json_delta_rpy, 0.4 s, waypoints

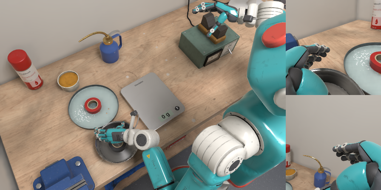R 323 -36 1250, 22 79 -57, 94 -1 35, 63, tips 10 -8 81, 14 69 82, 3 70 83, -8 70 80, -19 69 68. L 314 287 956, 75 -7 -66, -21 -97 -13, 63, tips 10 16 76, 14 -78 77, 3 -80 78, -9 -80 75, -18 -75 63. Camera -7 374 1702, 42 -29 -86, -53 -85 2

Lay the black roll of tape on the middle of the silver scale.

{"right": {"position": {"x": -0.1, "y": -0.5, "z": 0.0}}, "left": {"position": {"x": -99.9, "y": -3.3, "z": 7.0}, "rotation": {"roll": 0.5, "pitch": -0.6, "yaw": 5.3}, "thumb": {"thumb_x": -0.1, "thumb_y": 0.1, "thumb_z": -0.1}, "index": {"index_x": 0.0, "index_y": -0.4, "index_z": 0.4}, "ring": {"ring_x": 0.1, "ring_y": 0.0, "ring_z": 0.0}, "little": {"little_x": -0.8, "little_y": -0.9, "little_z": -1.2}}}
